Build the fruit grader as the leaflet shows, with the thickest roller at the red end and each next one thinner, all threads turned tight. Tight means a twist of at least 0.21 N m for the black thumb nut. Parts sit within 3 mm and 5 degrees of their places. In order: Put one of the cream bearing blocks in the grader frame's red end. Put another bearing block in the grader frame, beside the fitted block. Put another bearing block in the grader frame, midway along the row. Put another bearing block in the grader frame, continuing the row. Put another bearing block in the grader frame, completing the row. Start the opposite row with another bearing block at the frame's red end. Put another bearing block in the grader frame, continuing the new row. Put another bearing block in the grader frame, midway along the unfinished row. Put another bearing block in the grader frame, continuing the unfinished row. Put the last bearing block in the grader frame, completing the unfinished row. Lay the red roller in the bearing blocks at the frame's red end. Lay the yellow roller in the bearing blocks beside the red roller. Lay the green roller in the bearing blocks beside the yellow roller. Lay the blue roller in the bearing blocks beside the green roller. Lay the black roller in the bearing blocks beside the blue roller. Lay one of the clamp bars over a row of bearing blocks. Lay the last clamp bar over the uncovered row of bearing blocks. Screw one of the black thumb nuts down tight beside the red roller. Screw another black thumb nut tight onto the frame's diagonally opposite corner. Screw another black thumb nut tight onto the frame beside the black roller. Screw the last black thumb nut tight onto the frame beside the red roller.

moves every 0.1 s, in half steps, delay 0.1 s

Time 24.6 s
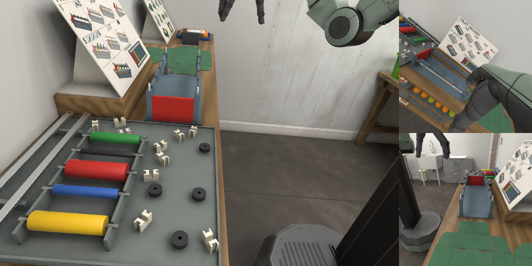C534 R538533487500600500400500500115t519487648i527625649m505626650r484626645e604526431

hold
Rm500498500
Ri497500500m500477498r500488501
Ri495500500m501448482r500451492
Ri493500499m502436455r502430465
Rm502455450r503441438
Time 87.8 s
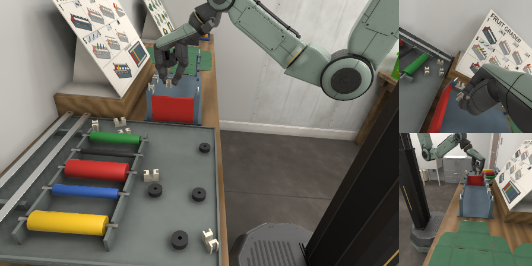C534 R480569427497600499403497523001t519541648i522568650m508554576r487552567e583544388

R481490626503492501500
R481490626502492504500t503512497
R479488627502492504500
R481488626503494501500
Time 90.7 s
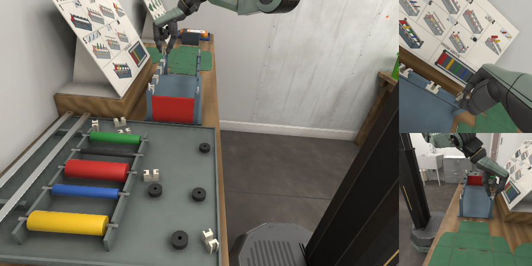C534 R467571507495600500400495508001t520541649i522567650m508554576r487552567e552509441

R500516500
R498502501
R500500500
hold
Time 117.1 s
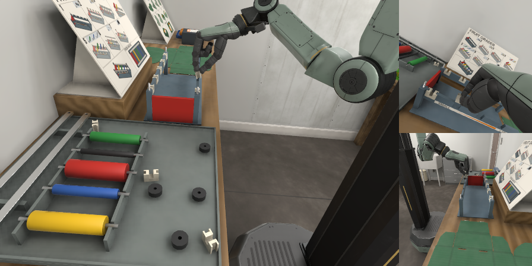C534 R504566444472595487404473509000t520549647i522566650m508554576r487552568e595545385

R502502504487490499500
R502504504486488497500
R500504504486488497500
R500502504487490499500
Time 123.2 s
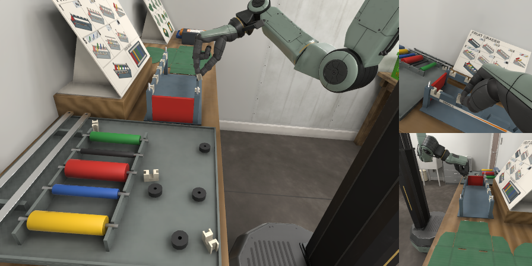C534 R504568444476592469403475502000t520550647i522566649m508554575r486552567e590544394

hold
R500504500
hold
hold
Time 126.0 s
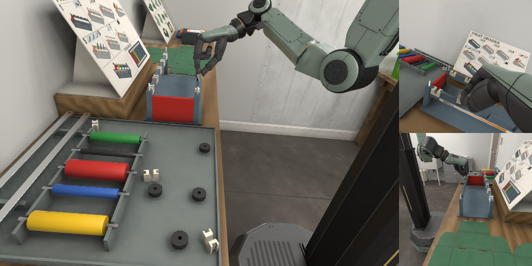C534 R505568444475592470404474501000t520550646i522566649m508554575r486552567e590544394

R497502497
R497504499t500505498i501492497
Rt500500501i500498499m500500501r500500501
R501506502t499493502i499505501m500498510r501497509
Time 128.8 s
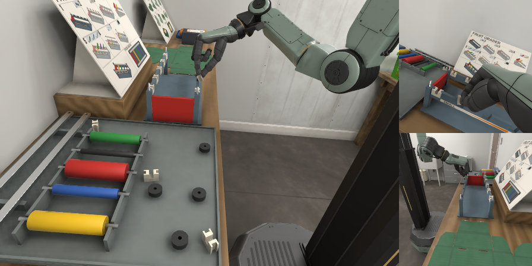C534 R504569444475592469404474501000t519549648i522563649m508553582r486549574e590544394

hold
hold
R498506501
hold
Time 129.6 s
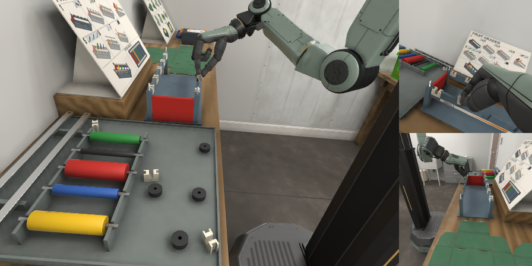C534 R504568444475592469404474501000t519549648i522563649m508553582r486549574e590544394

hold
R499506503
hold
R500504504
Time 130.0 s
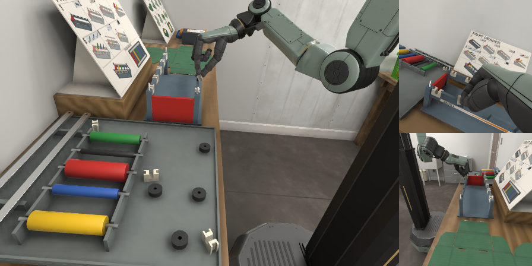C534 R505569444475592469404474501000t519549648i522563649m508553582r486549574e590544394

R499502503
R498504501
R498506501
Rt502503499
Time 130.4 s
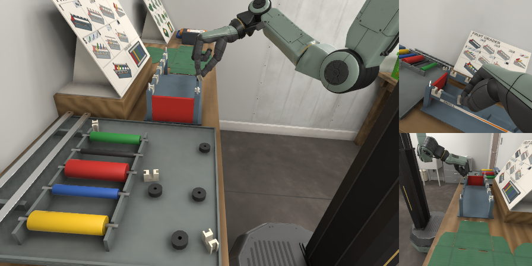C534 R505569444475592469404474501000t519549648i522563649m508553582r486549574e591544394

R501506502
hold
R500502504
R499502503
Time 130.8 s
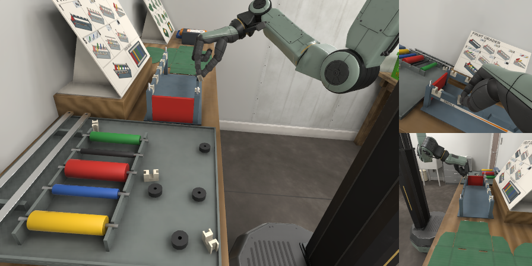C534 R505569444475592469404474501000t519549648i522563649m508553582r486549574e591544394

R500504500
R500506500
R500508500
hold
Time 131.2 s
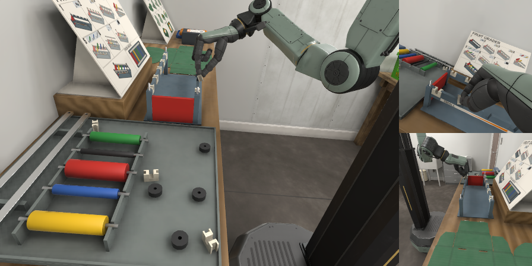C534 R505569444475592469404474501000t519549648i522563649m508553582r486549574e591544393

R499504503
hold
R501504502
hold
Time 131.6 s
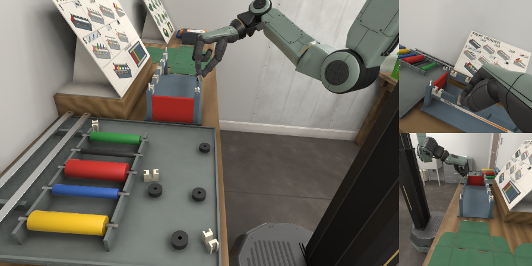C534 R505569444475592469404474501000t519549648i522563649m508553582r486549574e591544393

R501506502
hold
hold
R499504503
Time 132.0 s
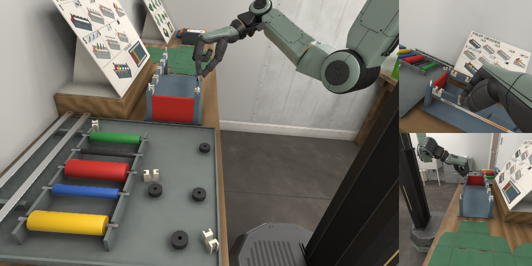C534 R505569444475592469404473501000t519549648i522563649m508553582r486549574e591544393

hold
R500504500
hold
R500506500
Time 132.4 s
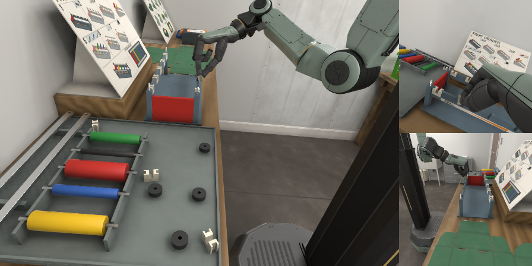C534 R505569444475592469404474501000t519549648i522563649m508553582r486549574e591544393

hold
R498508501
R498508501
R501508502500498500500
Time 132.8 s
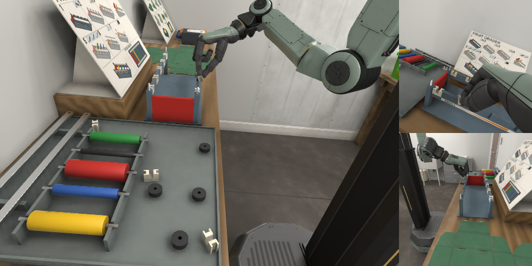C534 R505569443475592469404473501000t519549648i523563649m508553582r486549574e591544393

hold
R498506501
hold
R498506501500498500500
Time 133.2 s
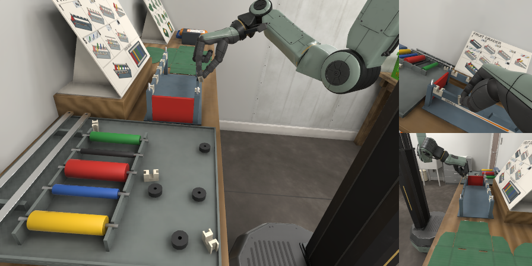C534 R505569443475592469404473500000t519549648i523562649m508553582r486549574e591544393

hold
R499502503
hold
R500502500
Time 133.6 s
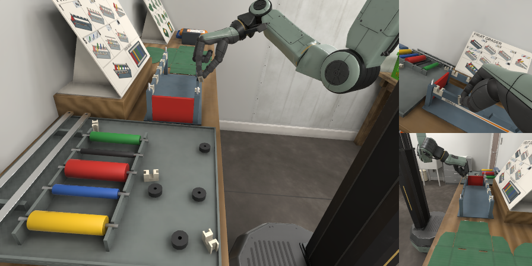C534 R506569443475592469404473499000t519549648i523562649m508553582r486549574e591544394

R499500498
hold
hold
R497498499m500500499r500500499
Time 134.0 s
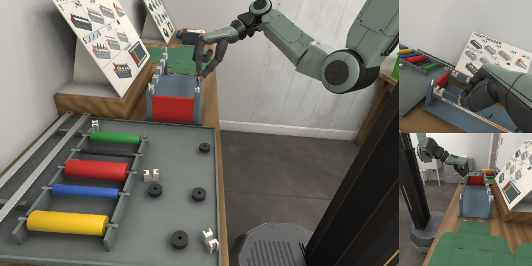C534 R505569443475592469404473499000t519549648i523563649m508553582r486549574e591544393

R497500499
R498504501t500503499i500498499m500500499r500501499
Rt500502500i500499500m500500498r500501498
R500504500i500498500
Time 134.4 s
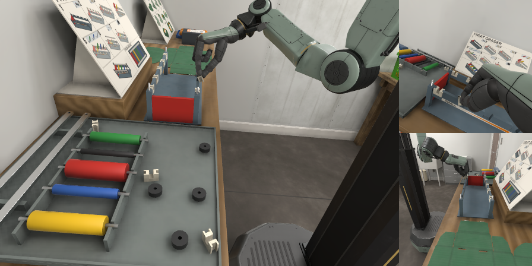C534 R505569443475592469404473499000t520549647i523562649m508553582r486550573e591544393

R498506501
R497504503t501503499
R498500505
R499502503m500500501r500500501
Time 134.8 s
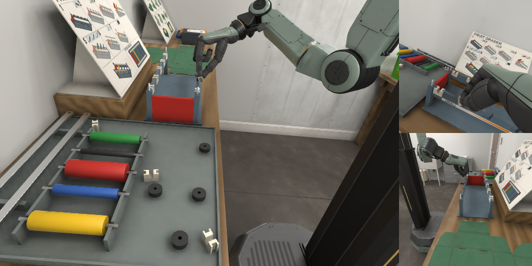C534 R505569443475592469404473499000t519549648i523562649m508553580r486550571e591544394

R500506500t500504499i500498499
Rm500500502
R498506501r500499501
R498506501
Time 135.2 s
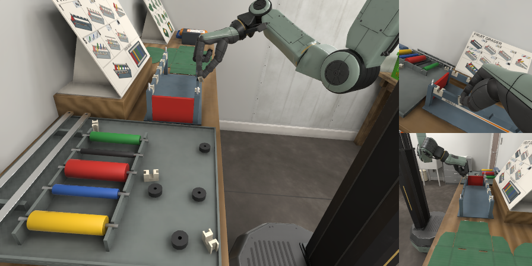C534 R506569443475592469404473499000t519549648i523562649m508553581r486550572e591544393

hold
R499504503
hold
R499504503
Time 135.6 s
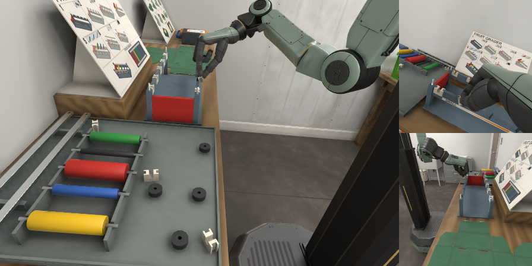C534 R506569443475592469404473499000t519549648i523562649m508553582r486549572e591544393

R501504502
R500506500
R498506501
R499504503
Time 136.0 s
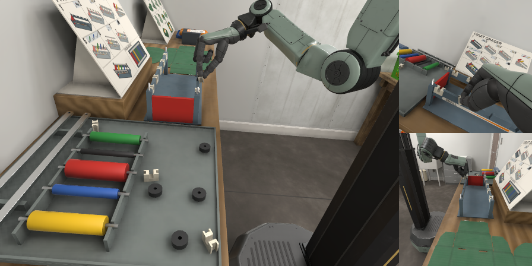C534 R506570443475592469404473499000t519549648i523562649m508553582r486549572e591544393

R499500503
R498502501
R498506501
hold
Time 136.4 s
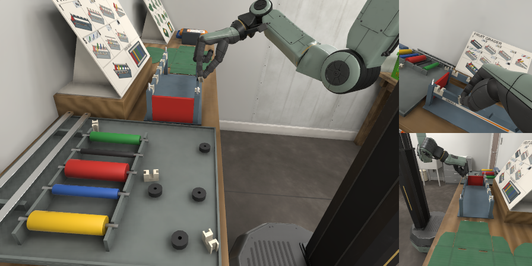C534 R506569443475592469404473499000t519549648i523562649m508553582r486549572e591544393

R500506500
hold
R498506501
R499508503
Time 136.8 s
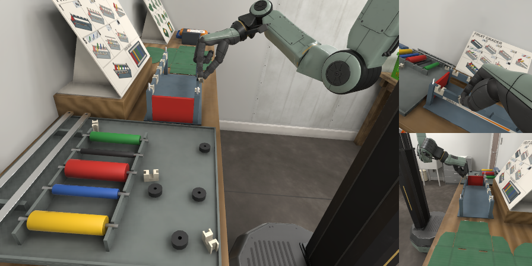C534 R506570443475592469404473499000t519550648i523561649m508553582r486549572e591544393

R500508500502500499500
hold
R497504503500498500500
R499504503
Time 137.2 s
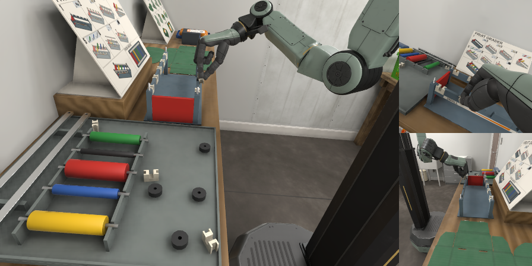C534 R506571442475592469404473498000t518549648i523561649m508553582r486549572e591544392

R498506501
R498500501
hold
hold
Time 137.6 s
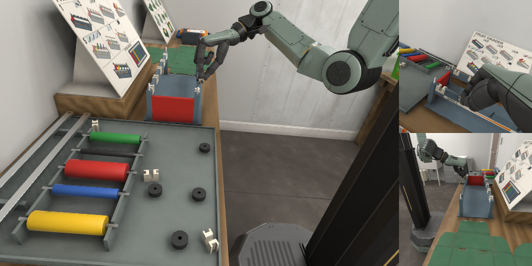C534 R507570442475592469404473497000t518549648i523561649m508553582r486549572e591544393

hold
hold
hold
hold
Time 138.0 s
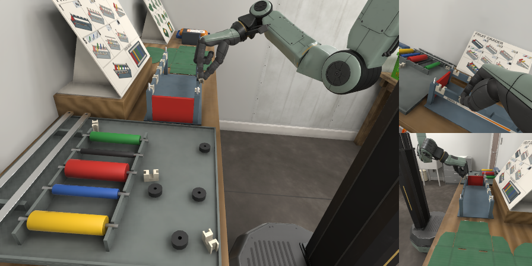C534 R507570442475592469404473497000t518549648i523561649m508553582r486549572e591544393

hold
hold
hold
R497482499
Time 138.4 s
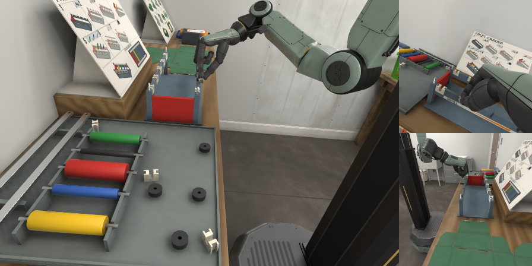C534 R506570442475592469404473497000t518549648i523561649m508553582r486549572e591544393

R492464491497500499500
R473470464493500499500i500497499
R454486435488500498500t502505499i501496499m500500499r500501500
R441504414483500496500t502506498i501494498m500500498r500501499
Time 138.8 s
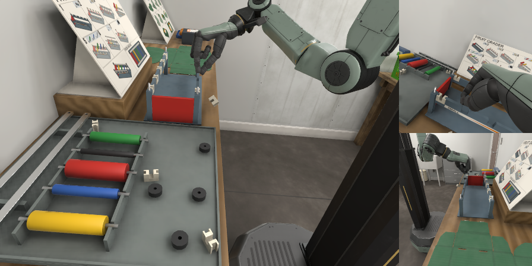C534 R502565437476591466403474498000t518550648i522562649m508553582r486549572e591544393

R434518404479500496500t502508498i501493498r500501498
R440526397477500497500t502509497i501491497m500501498r500501498
R456530393475500498500t503510496i502490496m500501497r500501498
R475530387474502496500t503508497i501492497m500500497r500501497
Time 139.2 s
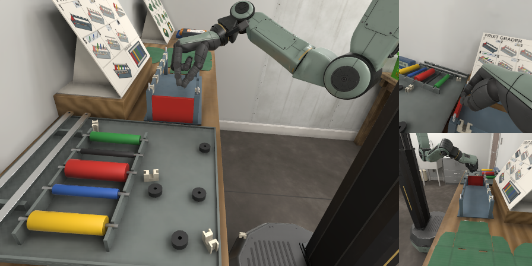C534 R489569415480585452403478502000t518549648i522563650m508553579r486551570e590545388

R492528381474502496500t502502500i500499500m500501497
R504530383475500498500t502501499m500500501r500499500
R511536389478500499500i501499500m500500503r500499503
R511550410484502498500t502502499m500499504r500499504
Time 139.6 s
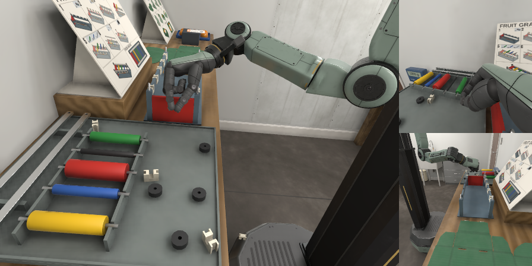C534 R488575388483576437402482505000t518548648i522563650m508554578r486551569e597545380

R507562436489502500500m500499503r500499503
R505562465494500501500
R502552488m500500501
R500530500m500500501
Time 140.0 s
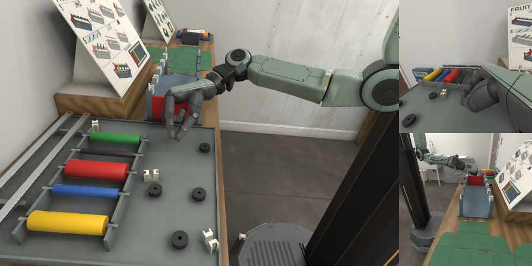C534 R489587376483572432402483507000t518548648i523563650m508553581r486550572e604545377

Rr500500501
hold
hold
R500488515509506496500
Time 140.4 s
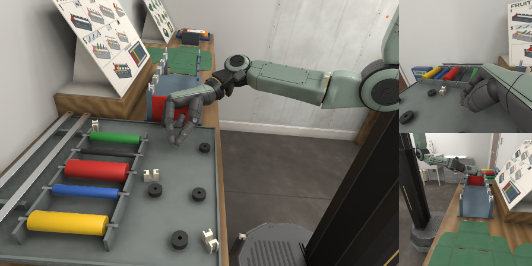C534 R489589376483571432402483507000t518548648i523563650m508553582r486550573e604545377

R501476528518512490500t501499500i499503500m500500502r500500501
R502468534529516485500t501492500i498510500m500500505r500499504
R503464536536518482500t501488500i498514500m500500507r500499506
R501462537538520481500t500489500r500499505
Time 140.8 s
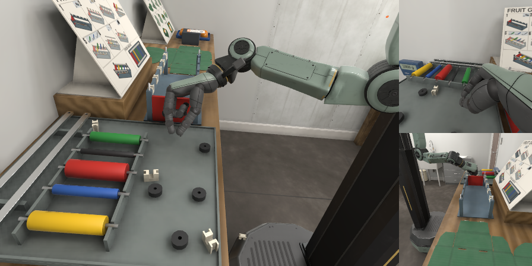C534 R489585383483583447402489514000t519543648i522569650m508552586r487549576e606545376

R497466534538522481500i499506500
R496470532538522481500
R497468534538522481500
R498464540540522481500t501500501
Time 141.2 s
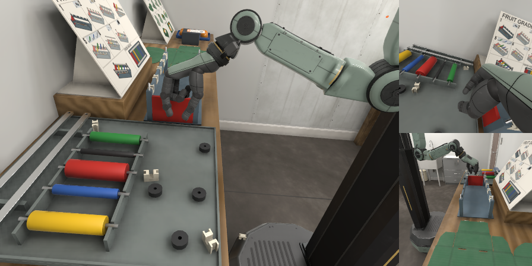C534 R490578392489596474404497529011t519535648i521577650m508553589r487548580e606545377

R499462542537520480500
R499466538527514486500
R498474531516508491500
R501488517
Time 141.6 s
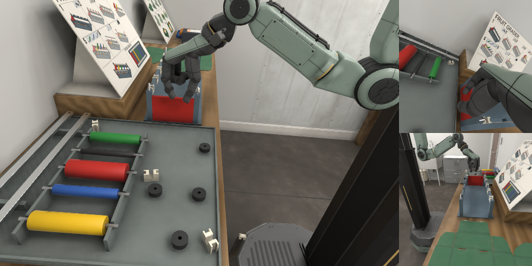C534 R490570402498600498409499541011t520535649i521577650m508553589r487548580e599545379

hold
R500500500502500499500
hold
hold
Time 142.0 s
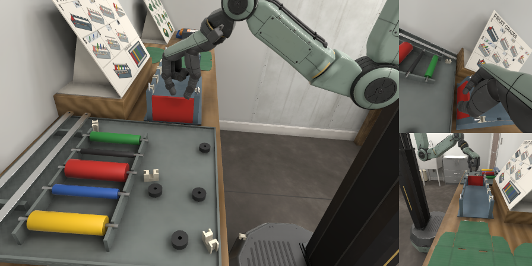C534 R490569404500600500409500542011t520535649i521577650m508553589r487548580e597545380

hold
R522502499499492498500
R545502498500484496500
R568502501499470492500
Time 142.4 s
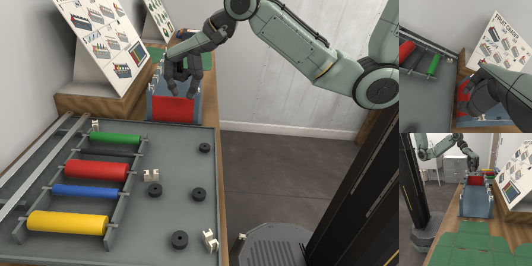C534 R493570403501600500408501538011t520535649i521577650m508553589r487548580e598545379

R586506506499456487500
R586510517498450486500
R577510528498448486500
R571512539500450485500
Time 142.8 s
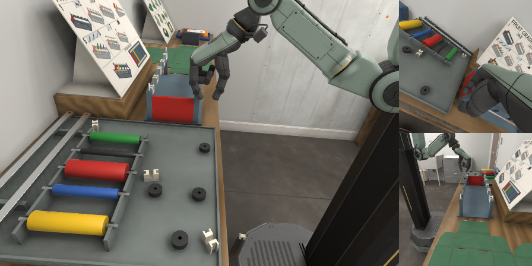C534 R511571406509600501401509506011t520535649i521577650m508553589r487548580e607545376

R570516550499452483500
R562514554498460486500
R547510547499476492500
R530508535499488494500
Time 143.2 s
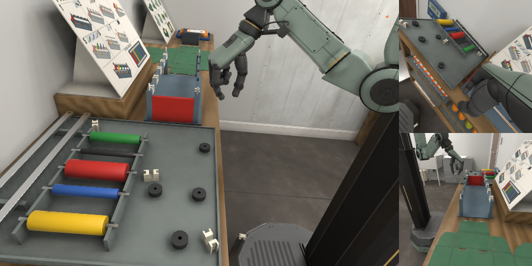C534 R525574416517598505405518474011t520535649i521577650m508553589r487548580e604545375

R515504515
R503500503
hold
hold
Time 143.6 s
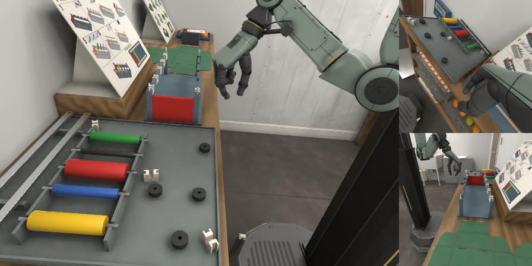C534 R529574419519598505406519471011t520535649i521577650m508553589r487548580e603545376

R508514508496504502500t500499500i500502500
R519532514492508501500t500495500i499505500
R531550521482512503500t500492500i499508500
R539562529475518507500t500491500i499509500
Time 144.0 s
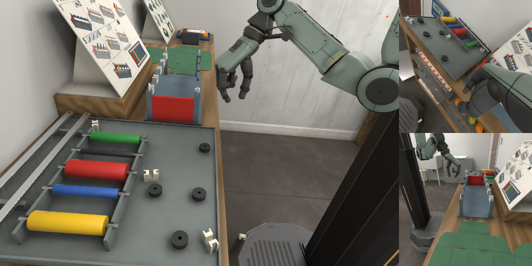C534 R531579421518598500405517474015t520532649i520580650m508553589r487548580e603545375

R542568532470524506500
R542570532466528508500
R543570534466528508500
R545572533466528506500
